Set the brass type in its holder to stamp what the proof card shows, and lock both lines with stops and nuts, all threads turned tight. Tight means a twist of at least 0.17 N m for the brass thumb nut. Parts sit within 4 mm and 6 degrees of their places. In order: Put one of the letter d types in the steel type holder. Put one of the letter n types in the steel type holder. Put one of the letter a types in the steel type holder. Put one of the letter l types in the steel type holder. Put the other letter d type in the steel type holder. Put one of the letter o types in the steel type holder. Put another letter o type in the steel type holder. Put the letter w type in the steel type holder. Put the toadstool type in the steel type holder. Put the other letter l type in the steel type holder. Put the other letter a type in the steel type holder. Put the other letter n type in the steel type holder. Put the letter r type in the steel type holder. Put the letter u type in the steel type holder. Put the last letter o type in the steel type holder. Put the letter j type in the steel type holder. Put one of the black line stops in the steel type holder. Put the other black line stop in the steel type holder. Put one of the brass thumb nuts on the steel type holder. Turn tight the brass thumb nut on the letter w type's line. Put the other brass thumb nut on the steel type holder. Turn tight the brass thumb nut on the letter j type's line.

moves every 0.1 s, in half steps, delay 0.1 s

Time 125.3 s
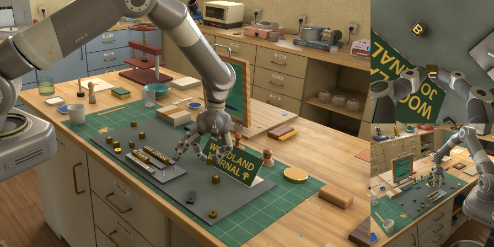C526 R521656521495600501401495514015t500479675i530607670m500518677r470608669e465520475

R446498503500566500500i500493504r500492505e464464530
R432500506500586502500r500493504e450458543
R424498506500596502500
R422498504498598500500i500498501
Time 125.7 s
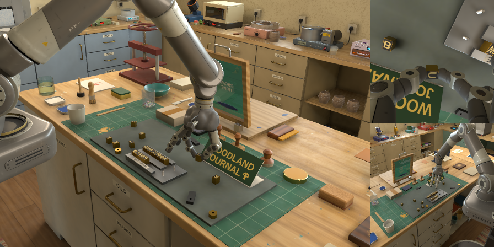C526 R508655522496600504424495564015t500479675i530600674m500518677r470599675e455511482

R422500502498600500500
R420500504500602500500
R418500505500604500500
R418498505500604502500
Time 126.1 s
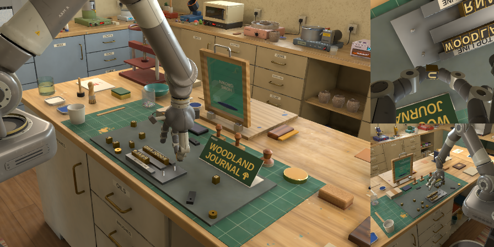C526 R491655523500600505490495599015t500479675i530599675m500518677r470598675e442503491

R420498504498600502500
R426500504498594502500
R438502503500578500500
R460504502500552500500
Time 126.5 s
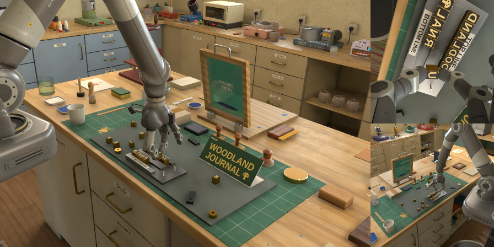C526 R474655524503600504560495580015t500479675i530598675m500518677r470598675e428499499

R478508501500528500500
R492518500498512500500
R498522502
R500514502500500500500
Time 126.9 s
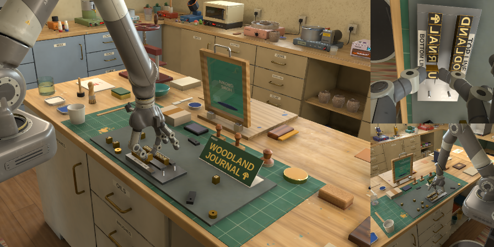C526 R470658524504600503575495566015t500479675i530598675m500518677r470598675e427501503

hold
hold
hold
R500500500
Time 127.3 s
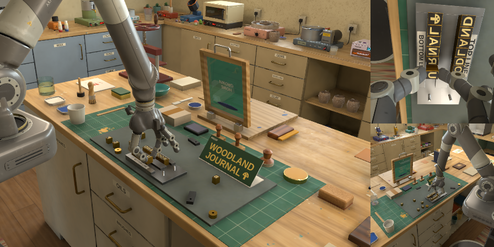C526 R470659524504600503575495566015t500479675i530598675m500518677r470598675e428501503

R500502498502500502500
R500506498
R500508500
R498510502
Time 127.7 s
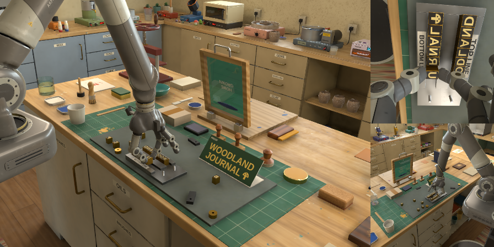C526 R470660524503600504575495566015t500479675i530598675m500518677r470598675e429502502

R498508502
R498504504
R496502504
hold
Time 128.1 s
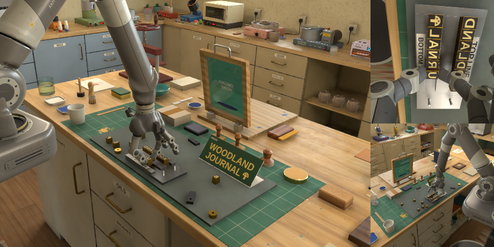C526 R469661525503600504575495566015t500480675i530598675m500518677r470598675e430503503

hold
hold
Rt500507498m500490497r500499500
Rt500501500m500499500r500501500
Rt500498500m500501500r500501500
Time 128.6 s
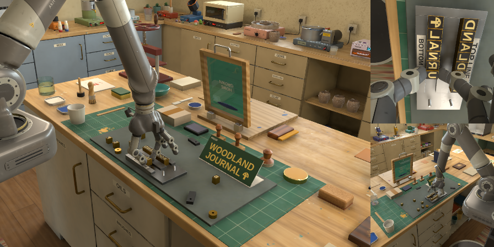C526 R469661525503600504575495566016t500479676i530598675m500518678r470597675e430503503

R500496500t500497500m500502500
R500482500t500497499m500502499r500499500e480490503
R498470502500502500500e470482502
R497472510500504498500t500498500i500509495m500502500r500508495e474486499
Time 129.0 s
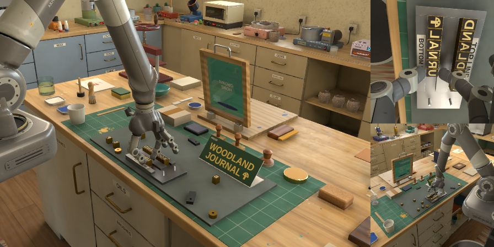C526 R469659525503600504575495566021t500476675i530598675m500521678r470598675e426501503

R495482520498508500500i500516490m500502500r500516490
R487492549498518500500i500516490r500519487
R479498581500528500500i500515490m500502500r500516489
R470500606500536500500i500512491r500512491
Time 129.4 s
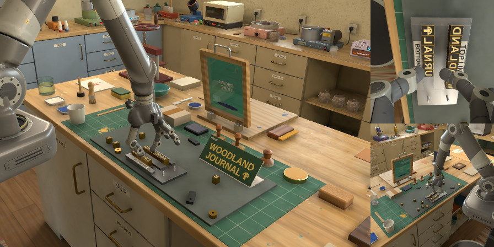C526 R467655533504600503581495558024t500475675i530613666m500523678r470614665e419502509

R467500618500542500500i500509493r500508494
R465500624500544500500
R465500624500544500500i500502498r500502498
R467500624500544500500i500502498
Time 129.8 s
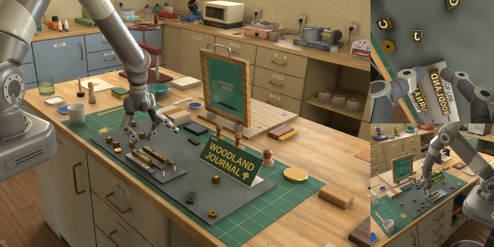C526 R460655559504600501596496529025t500475675i530623659m500524678r470625657e404511524

R467500624500544498500
R467500626502544498500i500503497r500503497
R465500624502542500500
R468500616502540500500
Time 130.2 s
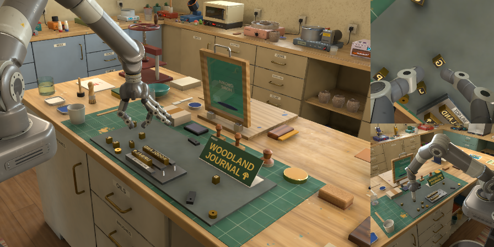C526 R452655587505600499600495496026t500475675i530622659m500524678r470621660e393525536

R472500602502536500500i500504496
R480500573502526500500i500504496
R490502545502516500500r500504496
R497510520
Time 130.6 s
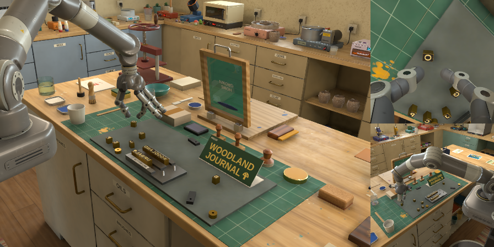C526 R447655606505600498596495472026t500475675i530622659m500524678r470622660e390537542

R500516506502502500500i500503497
R502510500
Ri500504496
hold
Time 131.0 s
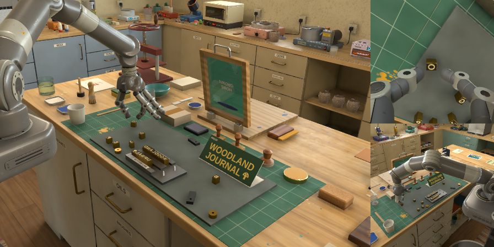C526 R447658608505600498595495470026t500475675i530621660m500524678r470622660e390538543

hold
R498512500
R498526500
R498530500
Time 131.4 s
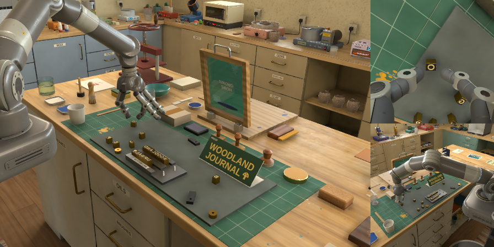C526 R446659608504600499595495470026t500475675i530622660m500524678r470622660e390540544

R500526500
R502518500
R502512498
hold
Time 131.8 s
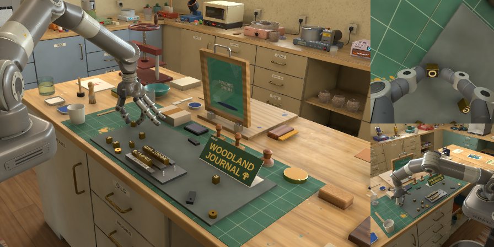C526 R447665608505600499595495470026t500475675i530622660m500524678r470622660e391542545

hold
hold
Rt500504500i500503497m500496500r500503497
hold
hold
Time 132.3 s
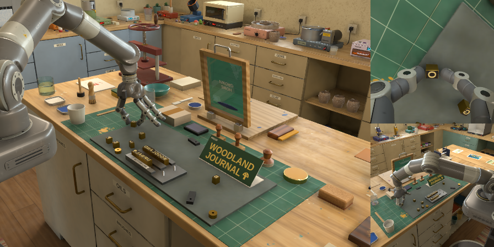C526 R446665608505600499595495470023t500476675i530621660m500522678r470621660e391542545

R500500500t500504500m500496500
Rt500499500m500496500
Rt500502499m500496498r500503497
R500500500t500508497i500500499m500488495r500500499
Rt500514495i500496503m500481492r500496503
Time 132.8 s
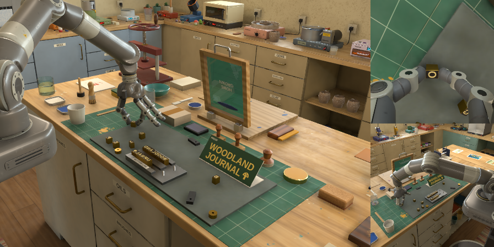C526 R446665608505600499595495470017t500478675i530620661m500519677r470620661e391542545

R500490500t500514495i500494505r500494505
R500470500i500495504m500481492r500494504e488488497
R502456496500502498500t500513495i500496503r500496503e486478493
R501452490500506500500i500496502m500480492r500496502
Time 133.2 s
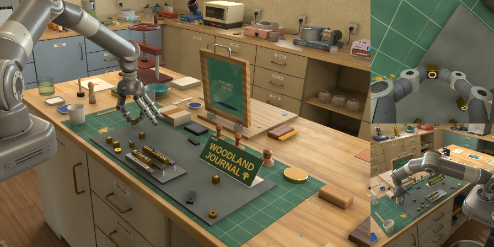C526 R447660608505600499595495470015t500480675i530612668m500518677r470611668e389539544

R508464469500520500500i500497502r500495503
R521484439498542500500
R529496408498566500500i500495503r500494504
R538498384500582500500i500496502r500494503
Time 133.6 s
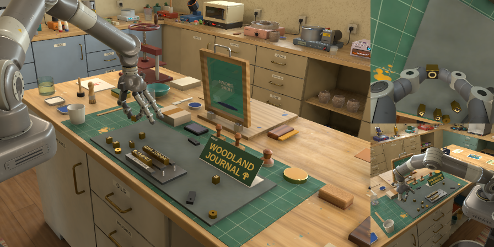C526 R450655595504600497581495442015t500480675i530608670m500518677r470606671e387532541

R539500370500590500500
R541500366498594500500i500497502r500498501e491482490
R541500368498594500500i500495503r500496502e498492496
R541500370498592500500e506494498
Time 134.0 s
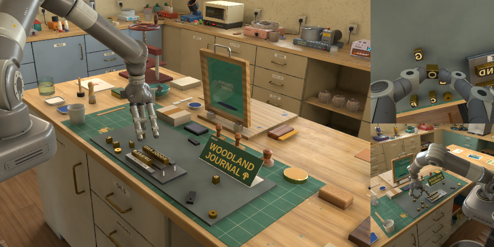C526 R459655566501600496524495403015t500480675i530603673m500518677r470601674e385527538

R543498367498592500500i500498501r500497501e514498499
R543498365500594500500i500499500r500498501e522504501
R539500372500590500500
R537500380498584500500i500499500r500497501
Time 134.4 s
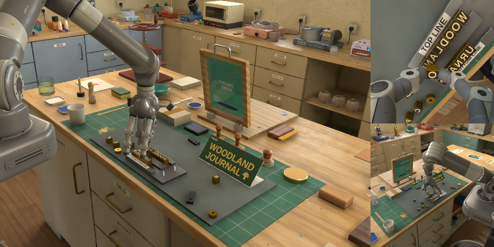C526 R468655537498600497455496411015t500480675i530600674m500518677r470597676e390527538

R531502402498568500500i500497501r500498500
R520504435498544500500
R510510467498522500500i500496501
R503520488498508500500
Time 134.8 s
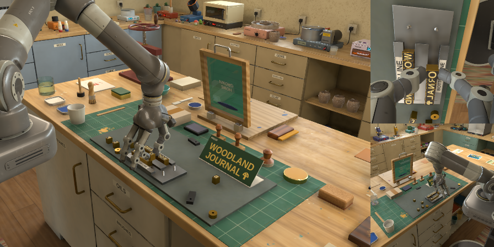C526 R473656522496600497425496434015t500480675i530596675m500518677r470595676e396529539

R500522498
R500512500
hold
hold
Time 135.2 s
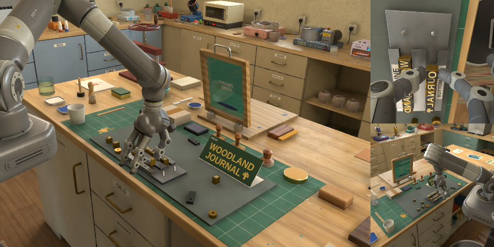C526 R473659521496600497425495435015t500480675i530595676m500518677r470595676e397532540

hold
R498500502500498500500
R498502502
R498506502
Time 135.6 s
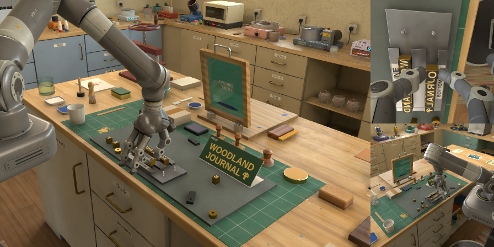C526 R472659522496600497425495434015t500480675i530595676m500518677r470595676e397532540

R500508502
R500508502
R498508502
R498504502
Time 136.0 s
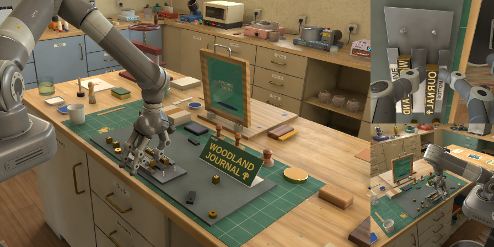C526 R472661522496600497425495434015t500480675i530595676m500518677r470595676e397533540

R498500502
hold
R498500500
hold
hold
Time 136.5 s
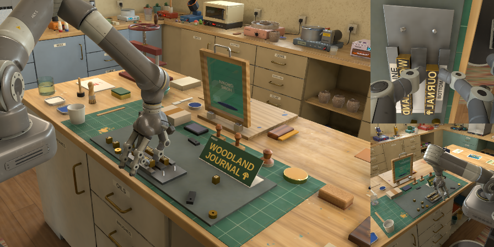C526 R472661522497600497425495434015t500480675i530595676m500518677r470595676e397533540

R500500500500498500500t500510496m500486495
Rt500503499m500495499
Rt500499500m500501500
R500496500t500498500m500502500
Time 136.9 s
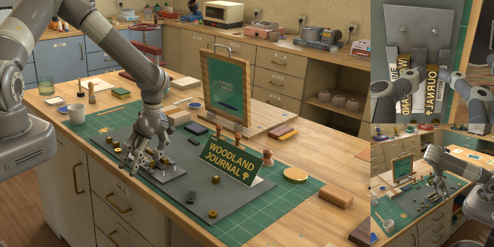C526 R472661522497600497426495433017t500479675i530595676m500520678r470595676e397533540

R500482500t500497500m500502499
R500470500
R498472502500494500500t500498500i500510495m500501500r500510495
R496482506500482500500t500498500i500520489m500502501r500519489
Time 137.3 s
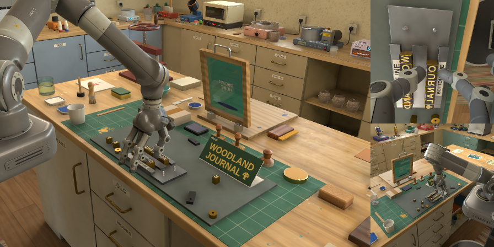C526 R472657523497600497427495432022t500476675i530596675m500521677r470597675e395529539

R493492514500458500500i500518490r500520488
R487498521500432500500i500515490r500515491
R483500527500414500500t500499500i500512491m500501500r500510493
R484498531500402500500i500510492r500508494
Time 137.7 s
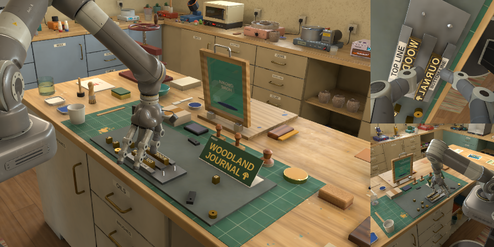C526 R469656527499600496466495406024t500475675i530618662m500523678r470620662e395523535

R482498533500396500500r500505496
R482500533500396500500
R482500533500396500500i500502499
R482500531500396500500r500503497
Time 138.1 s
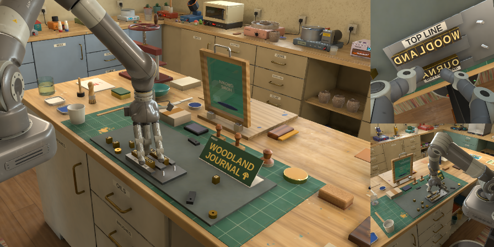C526 R465656534502600496544495410025t500475675i530624657m500523678r470622659e396515529

R482500531500398500500
R482498531500398500500r500503497
R482498533500396502500e521476475
R482500531500396502500r500504496e525478477
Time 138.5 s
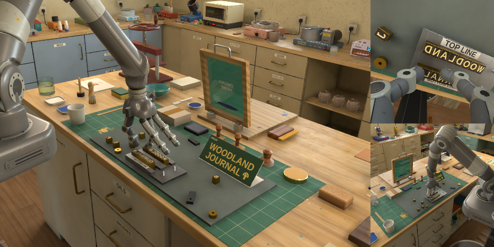C526 R461655541505600498595495469025t500475675i530625657m500523678r470622659e400509523

R482500531500398500500
R484500531500398500500
R484500531502396500500
R482500531502396502500
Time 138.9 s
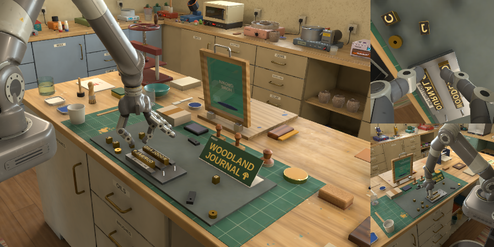C526 R458656549505600502588495547025t500475675i530625657m500523678r470622659e407505518

R482498531500396502500
R484500533500398500500
R484500533500398500500
R482500531500398502500
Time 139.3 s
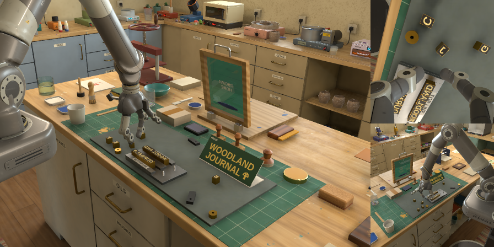C526 R454656556502600504528495596025t500475675i530625657m500523678r470622659e415504514

R484498529502404502500
R487500527502414500500e524506493
R491500521500438500500e514506499
R493504512500462500500
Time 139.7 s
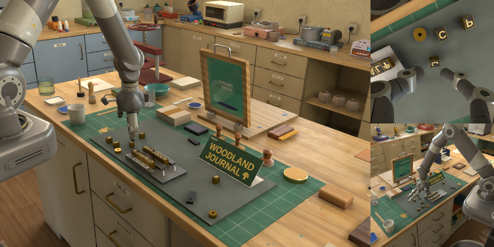C526 R451655562498600505466495594025t500475675i530625657m500523678r470622659e421505512

R496510504500482500500
R500516500
hold
R500504500
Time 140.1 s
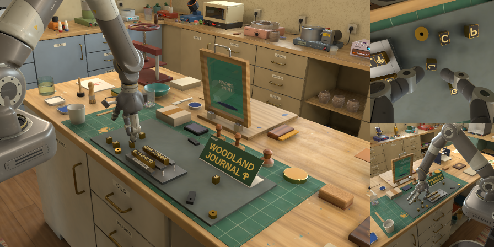C526 R450658562498600504458495591025t500475675i530625657m500523678r470622659e422506513

hold
hold
R498510500
R498522500500502502500
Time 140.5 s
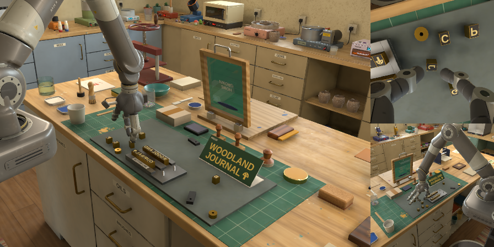C526 R450659562498600505459495591025t500475675i530625657m500523678r470622659e423507513

R500528500
R502526500
R500518500
R500510500
